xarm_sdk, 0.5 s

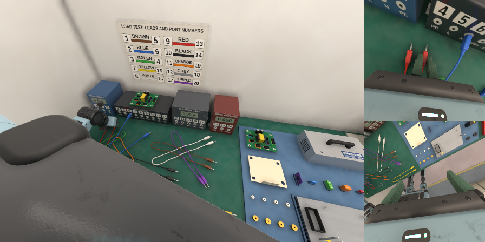R 377 -211 493, 0 0 -100, 0 -100 0, 110. L 407 620 15, 47 21 -86, 40 -92 -1, 11. Base. Head 28 47. Camera 117 36 616, 60 31 -73, 46 -89 0
right.set_servo_cartesian([377.3, -210.6, 493.4, 179.9, -0.1, 0.1])
right.set_gripper_position(850)
left.set_servo_cartesian([407.2, 620.4, 15.5, -179.6, -30.7, 23.1])
left.set_gripper_position(84)
base.move(0.0, 0.0, 0.0)
head.move(27.5, 47.1)

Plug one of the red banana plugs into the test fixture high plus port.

right.set_servo_cartesian([377.4, -210.3, 493.5, 179.9, -0.1, 0.1])
left.set_servo_cartesian([411.3, 607.3, 55.1, -179.4, -30.6, 22.4])
left.set_gripper_position(0)
